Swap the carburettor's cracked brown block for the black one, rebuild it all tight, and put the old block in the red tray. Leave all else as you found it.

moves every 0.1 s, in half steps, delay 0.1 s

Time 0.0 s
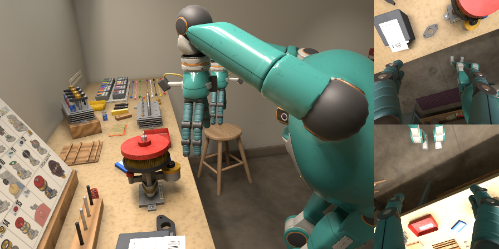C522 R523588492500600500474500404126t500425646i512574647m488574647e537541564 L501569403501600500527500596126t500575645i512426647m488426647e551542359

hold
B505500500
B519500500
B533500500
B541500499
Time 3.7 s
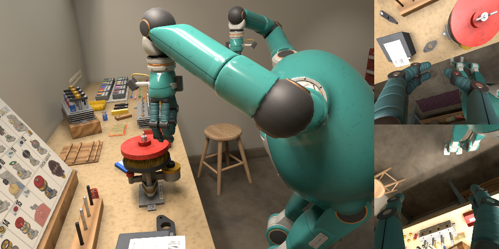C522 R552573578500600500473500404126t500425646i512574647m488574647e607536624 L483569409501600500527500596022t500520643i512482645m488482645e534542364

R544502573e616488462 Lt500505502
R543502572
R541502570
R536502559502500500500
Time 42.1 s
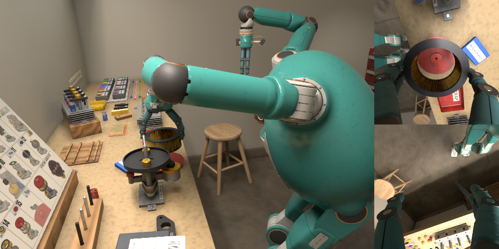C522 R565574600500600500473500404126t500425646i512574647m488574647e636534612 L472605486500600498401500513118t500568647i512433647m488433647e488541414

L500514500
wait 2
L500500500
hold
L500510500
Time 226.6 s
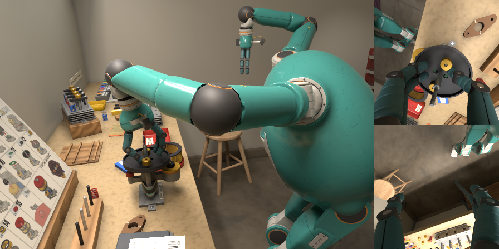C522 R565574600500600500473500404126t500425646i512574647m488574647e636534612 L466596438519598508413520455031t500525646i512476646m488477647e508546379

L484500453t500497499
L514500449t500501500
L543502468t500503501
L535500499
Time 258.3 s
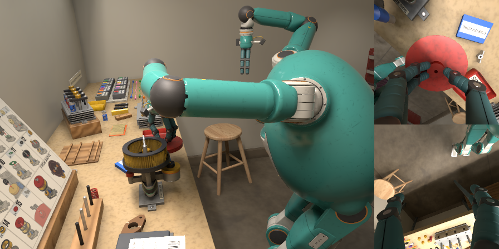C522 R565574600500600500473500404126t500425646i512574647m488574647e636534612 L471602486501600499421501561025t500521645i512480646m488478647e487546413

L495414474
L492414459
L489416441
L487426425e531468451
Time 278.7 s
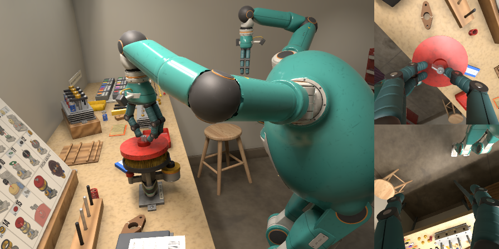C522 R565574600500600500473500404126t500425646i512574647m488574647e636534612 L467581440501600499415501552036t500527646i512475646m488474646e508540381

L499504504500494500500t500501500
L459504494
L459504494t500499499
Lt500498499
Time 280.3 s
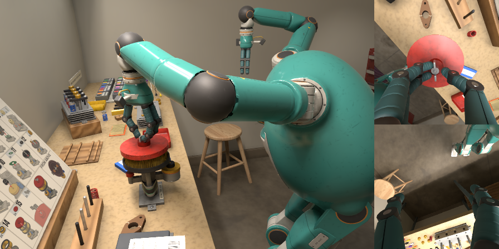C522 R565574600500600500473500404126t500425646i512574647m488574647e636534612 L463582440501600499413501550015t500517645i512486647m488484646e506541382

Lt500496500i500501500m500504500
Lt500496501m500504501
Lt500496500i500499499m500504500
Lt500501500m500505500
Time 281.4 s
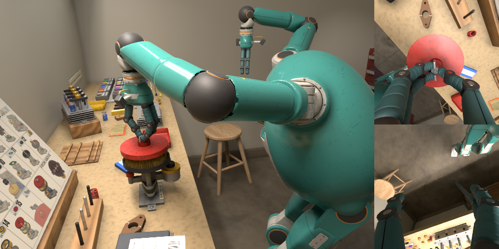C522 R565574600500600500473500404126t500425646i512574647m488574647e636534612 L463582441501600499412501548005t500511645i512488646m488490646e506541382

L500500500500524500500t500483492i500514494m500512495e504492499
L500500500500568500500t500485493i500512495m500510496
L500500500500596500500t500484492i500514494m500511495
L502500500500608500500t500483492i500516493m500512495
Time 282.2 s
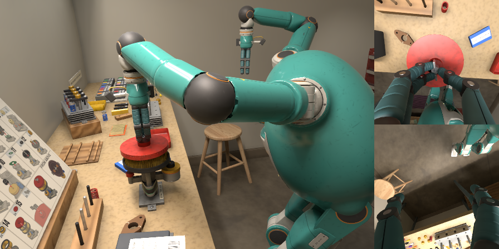C522 R565574600500600500473500404126t500425646i512574647m488574647e636534612 L464582441501600499504501600003t500510644i512488646m488491646e506542382

L500500498500578500500
L498502500500560500500
L499504502500536500500t500485492i500520491m500511494
hold
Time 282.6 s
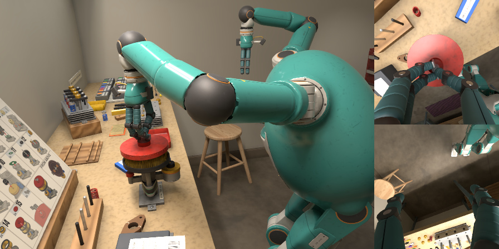C522 R565574600500600500473500404126t500425646i512574647m488574647e636534612 L464582440501600499554500584000t500505642i512487647m488495644e506542382

hold
Lt500489494i500516493m500507496
L499502502t500496498i500506498m500502499
Lt500501500i500499500m500499500
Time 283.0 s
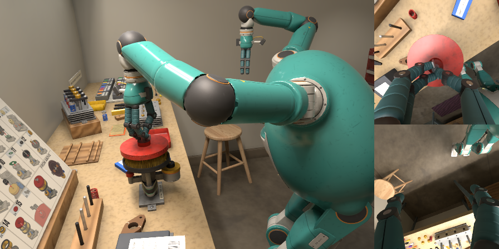C522 R565574600500600500473500404126t500425646i512574647m488574647e636534612 L464582440501600499556500583000t500505642i512486647m488495644e506542382

Lt500502500i500498500m500498500
L499500502t500504500i500497499m500496500
L499498502t500505501i500496500m500495501
L499490502t500518503i500489499m500482502
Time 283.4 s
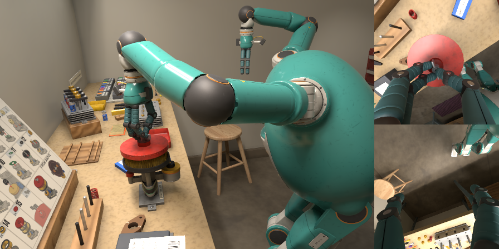C522 R565574600500600500473500404126t500425646i512574647m488574647e636534612 L464581440501600499556501583004t500508642i512483647m488492644e506542382

L500480500t500531503i500483500m500470502
L500466498500496500500i500481499
L498460492500490500500t500517502i500487500m500483501
L494470477500474500500
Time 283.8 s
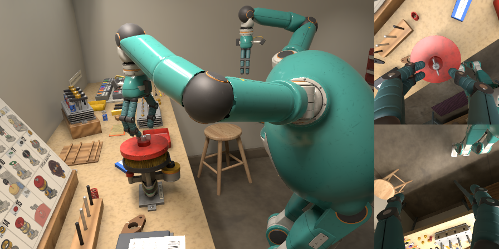C522 R565574600500600500473500404126t500425646i512574647m488574647e636534612 L463575440501600499553500585055t500537645i512465647m488465646e505541383

L492486461500458500500
L489498449500442500500
L487508439500432500500
L486518438500428500500e534496471
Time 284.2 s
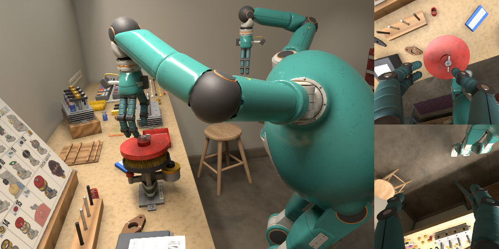C522 R565574600500600500473500404126t500425646i512574647m488574647e636534612 L461574429501600499515501599058t500538646i512463647m488463647e510540379

L488526435500426500500
L488534435498426500500
L486546436498426500500
L484562438500428502500
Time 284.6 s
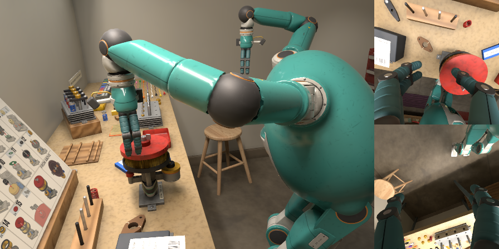C522 R565574600500600500473500404126t500425646i512574647m488574647e636534612 L458581415501600499460501592058t500538646i512463647m488463647e517541373

L485576440500430502500
L490594451500442500500
L491604465500458500500
L495602481500476500500
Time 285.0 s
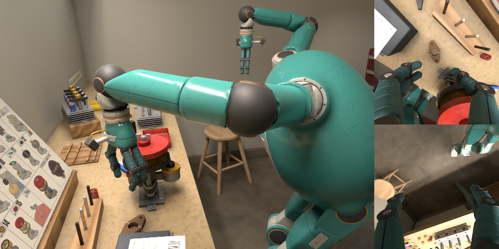C522 R565574600500600500473500404126t500425646i512574647m488574647e636534612 L456601404501600499425501566058t500538646i512463647m488463647e522544369

L498592492
L500572498500498502500
L500550500
L500532500
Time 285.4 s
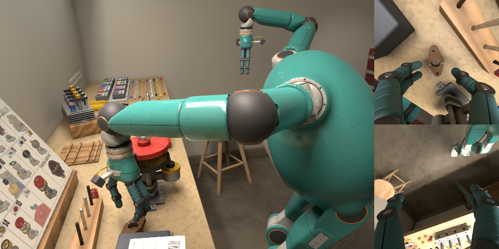C522 R565574600500600500473500404126t500425646i512574647m488574647e636534612 L456617403500600499422501562058t500538646i512463647m488463647e521546368

L500518502
L500508500
hold
L500500500
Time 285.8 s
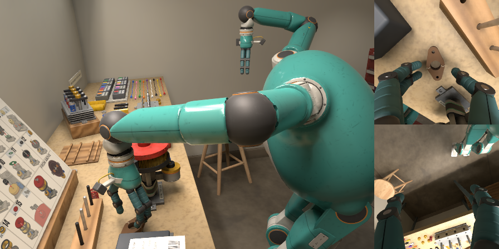C522 R565574600500600500473500404126t500425646i512574647m488574647e636534612 L456620403500600500422500563058t500538646i512463647m488463647e521547368

hold
L500500500500496500500
L500500500500480498500
L502504500500466498500
L502522500500474500500
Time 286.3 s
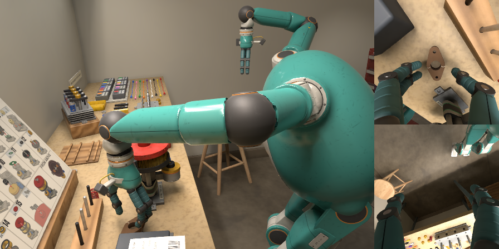C522 R565574600500600500473500404126t500425646i512574647m488574647e636534612 L456620403501600499414501551058t500538646i512463647m488463647e521547369

L500540500
L500538500
L500526500
hold
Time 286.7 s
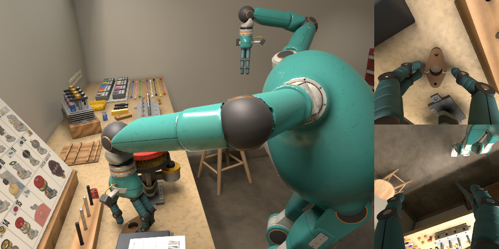C522 R565574600500600500473500404126t500425646i512574647m488574647e636534612 L456627403501600499412501548058t500538646i512463647m488463647e520549369

hold
L500500500
hold
Lt500495500i500504500m500504500
Lt500488500i500512500m500512500
Lt500488500i500512500m500512500
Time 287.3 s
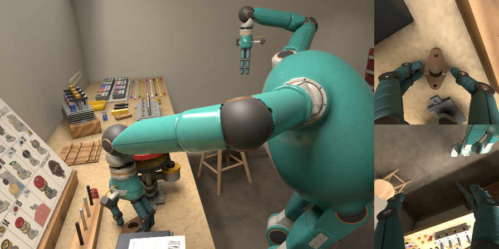C522 R565574600500600500473500404126t500425646i512574647m488574647e636534612 L456628403500600499412501548051t500534646i512466647m488466647e519549369

Li500508500m500508500
Lt500495498i500503499m500503499
Lt500491497i500505498m500506498
Lt500487495i500509497m500509497
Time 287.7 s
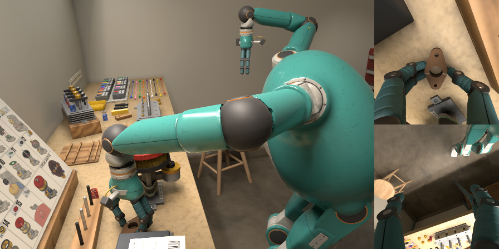C522 R565574600500600500473500404126t500425646i512574647m488574647e636534612 L456628403501600499412501548040t500529646i512472647m488471647e519549369

Lt500488496
L500498500t500487497i500510498m500510498
L500486500t500488497
L500472500
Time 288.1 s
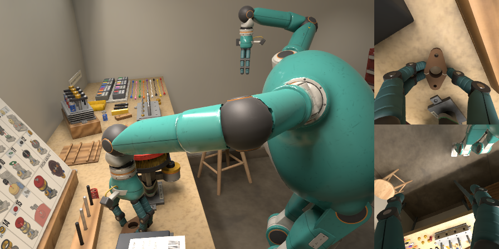C522 R565574600500600500473500404126t500425646i512574647m488574647e636534612 L456627403501600499412501548039t500528645i512472647m488471646e520549369

L500458500
L502444500
L500432500
L500424500
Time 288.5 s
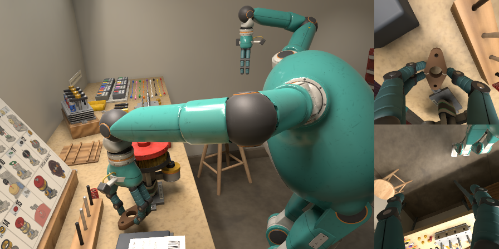C522 R565574600500600500473500404126t500425646i512574647m488574647e636534612 L456615403500600499412501548039t500528645i512472647m488472647e522546368

L500420500
L502420500
L502420501e503484503
L501420506e496484507
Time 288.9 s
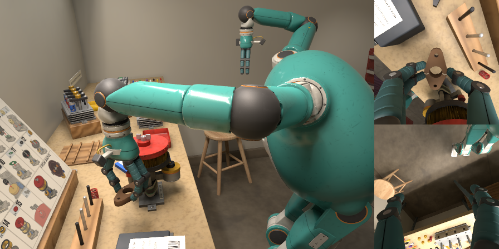C522 R565574600500600500473500404126t500425646i512574647m488574647e636534612 L456598403500600499412501548039t500528645i512472647m488472647e523543368

L500416516500502500500e488488511
L500416533e478490518
L502420557500504498500e466490527
L504432580500506498500
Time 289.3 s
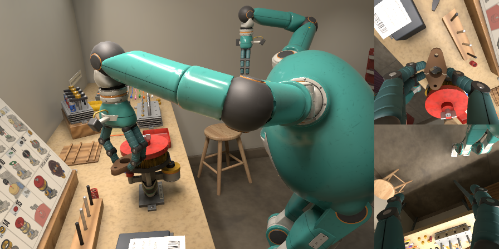C522 R565574600500600500473500404126t500425646i512574647m488574647e636534612 L457579411500600499413501549039t500528645i512472647m488472647e518540372

L503452594500508500500
L504470604500508500500
L503488609500508500500
L504500611500510500500
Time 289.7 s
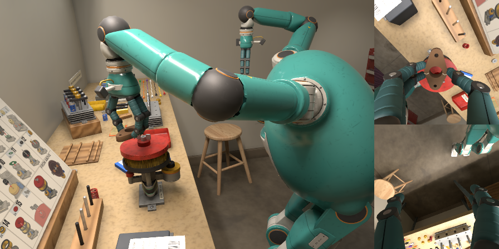C522 R565574600500600500473500404126t500425646i512574647m488574647e636534612 L457572433500600499416501554039t500528645i512472647m488472647e506539383

L504510611500510500500e453496559
L504516611500508500500e458496560
L505522608502508500500
L505526608502508500500
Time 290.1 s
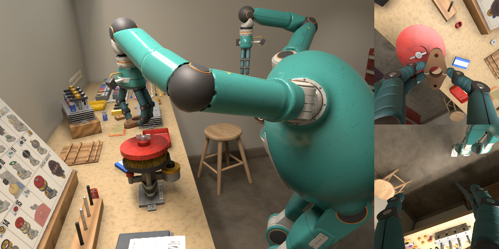C522 R565574600500600500473500404126t500425646i512574647m488574647e636534612 L458575457500600499420501560039t500528645i512472647m488472647e496539397

L504532606500508498500
L502534605500508500500
L502536605502508500500
L503538602502508500500
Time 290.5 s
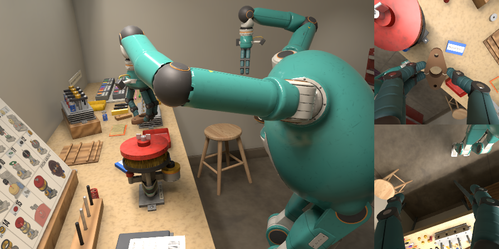C522 R565574600500600500473500404126t500425646i512574647m488574647e636534612 L459582480501600499424501565039t500528645i512472647m488472647e488542414

L505542602502508500500
L503546600500508500500
L503548600500508502500
L505548600500508502500
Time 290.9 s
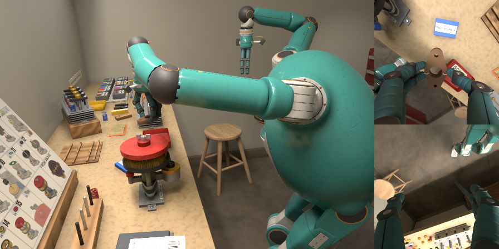C522 R565574600500600500473500404126t500425646i512574647m488574647e636534612 L459592502501600499428501569039t500528645i512472647m488472647e484546433

L504552598502508500500
L503554594502508500500
L501554586500506502500
L503552576500506502500
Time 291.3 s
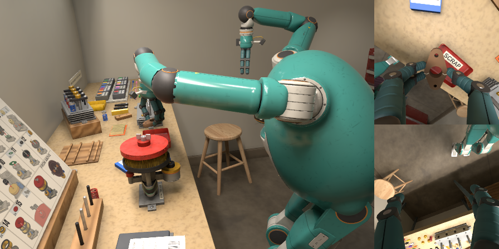C522 R565574600500600500473500404126t500425646i512574647m488574647e636534612 L460604523501600499432502573039t500528645i512472647m488472647e484552453

L502546557
L502536539
L499526521500502500500
L500518508
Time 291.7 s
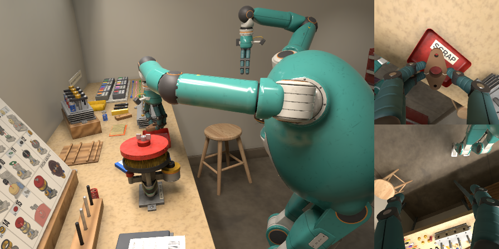C522 R565574600500600500473500404126t500425646i512574647m488574647e636534612 L461612532501600499434502575039t500528645i512472647m488472647e487557463

L500508502502500501500
hold
hold
hold
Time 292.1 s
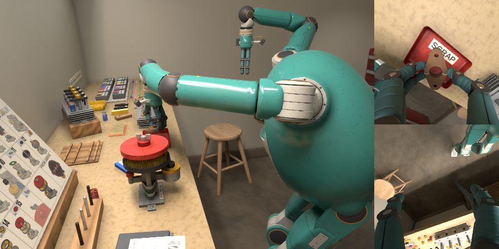C522 R565574600500600500473500404126t500425646i512574647m488574647e636534612 L461613533500600500434500575039t500528645i512472647m488472647e487557463

L495522503500500498500
L493544506498500499500
L495556505498500499500
L499552502
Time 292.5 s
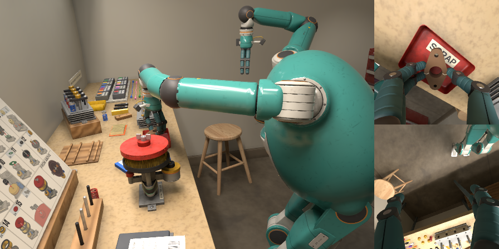C522 R565574600500600500473500404126t500425646i512574647m488574647e636534612 L460621534501600498434502575039t500528645i512472647m488472647e487561465

L500540500
L500524500
L500510500
hold
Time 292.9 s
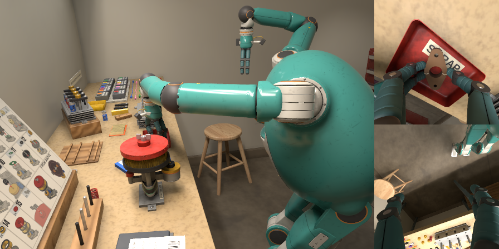C522 R565574600500600500473500404126t500425646i512574647m488574647e636534612 L460627533501600498434502575039t500528645i512472647m488472647e487564465

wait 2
Lt500494499i500505499m500506499
L500500500t500501500i500501500m500501500
L500498500t500502500i500498500m500498500
Lt500502500i500497500m500497500
Lt500503500i500496500m500496500
L500498500t500505500i500495500m500495500
L500488500t500505500m500497500
L500476500
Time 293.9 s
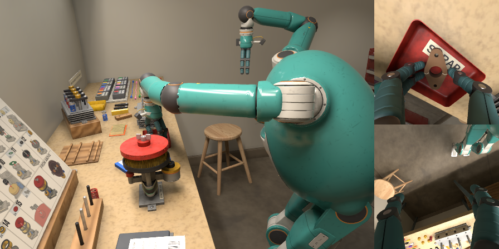C522 R565574600500600500473500404126t500425646i512574647m488574647e636534612 L460627533501600498434502575049t500533645i512468647m488467647e487564465

L500462500
L503448497
L512430489
L521414478
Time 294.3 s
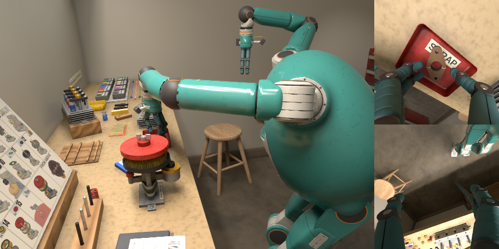C522 R565574600500600500473500404126t500425646i512574647m488574647e636534612 L460617533501600498434502575052t500535645i512466647m488466647e487558463

L531406469
L538406463500500500500e495442456
L539420465
L533438469500500500500
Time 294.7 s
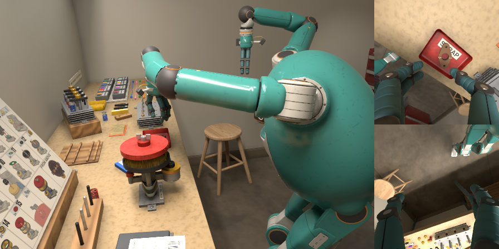C522 R565574600500600500473500404126t500425646i512574647m488574647e636534612 L467597526500600499434501575052t500535645i512466647m488466647e486546454

L525462475
L518478483
L510492491
hold
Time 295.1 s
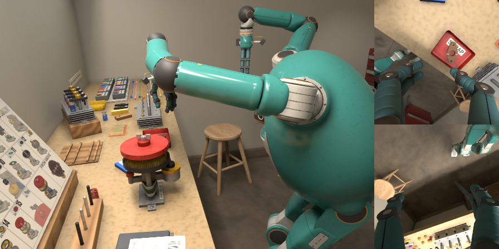C522 R565574600500600500473500404126t500425646i512574647m488574647e636534612 L472589522500600499434501575052t500535645i512466647m488466647e485543449

hold
hold
hold
hold
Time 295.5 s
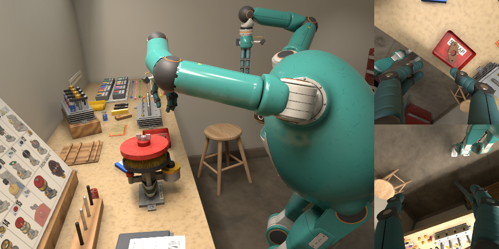C522 R565574600500600500473500404126t500425646i512574647m488574647e636534612 L472589521501600499434501575052t500535645i512466647m488466647e485543449

hold
hold
hold
hold
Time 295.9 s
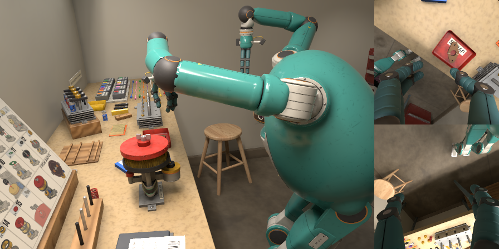C522 R565574600500600500473500404126t500425646i512574647m488574647e636534612 L472589521501600499434501575052t500535645i512466647m488466647e485543449

done
